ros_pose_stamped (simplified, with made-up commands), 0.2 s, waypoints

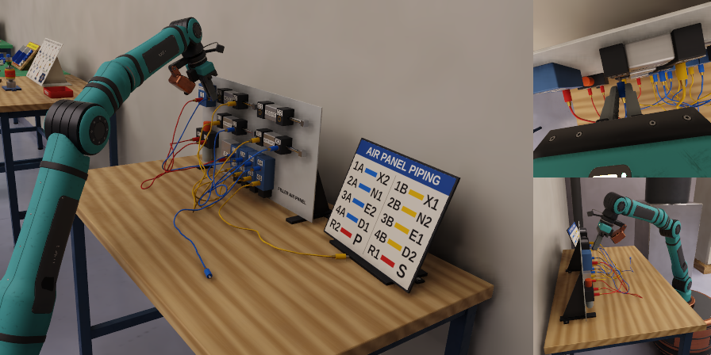R 705 615 298, 43 9 -90, 22 -98 0, 13. Base. Camera 193 -1059 617, 38 87 -32, 92 -38 5
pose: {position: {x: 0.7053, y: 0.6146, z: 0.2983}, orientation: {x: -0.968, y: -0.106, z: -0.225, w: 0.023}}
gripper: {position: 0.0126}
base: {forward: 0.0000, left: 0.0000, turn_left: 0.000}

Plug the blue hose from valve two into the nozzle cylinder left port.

pose: {position: {x: 0.7112, y: 0.6158, z: 0.2987}, orientation: {x: -0.968, y: -0.106, z: -0.225, w: 0.023}}
gripper: {position: 0.0002}
